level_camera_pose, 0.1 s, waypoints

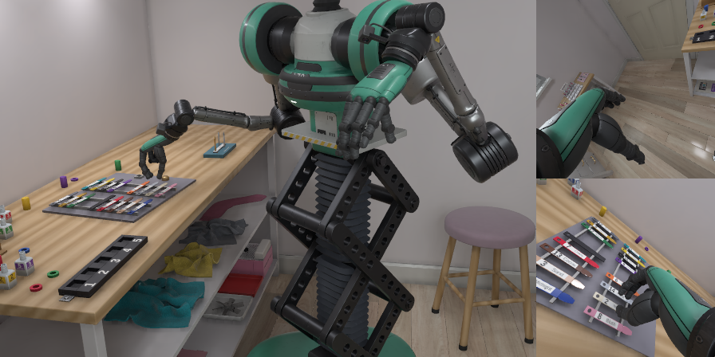R -364 506 1628, -3 100 2, -94 -4 34, 18, tips 15 31 124, 24 63 126, 6 64 126, -10 40 66, -21 39 59. L 157 243 916, 0 100 0, 79 0 62, 96, tips 15 12 123, 21 -106 124, 4 -106 125, -13 -107 122, -28 -104 102. Base. Camera 576, -1 31 95, 100 4 0
R409626657497600502406496534018t500500500i500500500m500500500r500500500l500500500 L539561479500600500579500562096t500500500i500500500m500500500r500500500l500500500 B500500500

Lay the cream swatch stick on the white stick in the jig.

R409630655497600501406497534019i500501499 L540561479500600500579500562096
